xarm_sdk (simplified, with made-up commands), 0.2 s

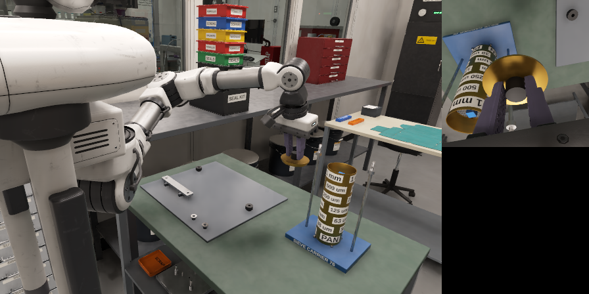R 706 -163 1133, 26 -1 -97, 7 100 0, 23. Base. Camera 8 -515 1440, 69 62 -37, 68 -73 4
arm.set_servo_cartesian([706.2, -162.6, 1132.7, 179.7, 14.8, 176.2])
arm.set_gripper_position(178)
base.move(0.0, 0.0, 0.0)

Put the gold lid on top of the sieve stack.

arm.set_servo_cartesian([712.8, -217.2, 1143.6, 179.7, 14.8, 175.6])
arm.set_gripper_position(118)
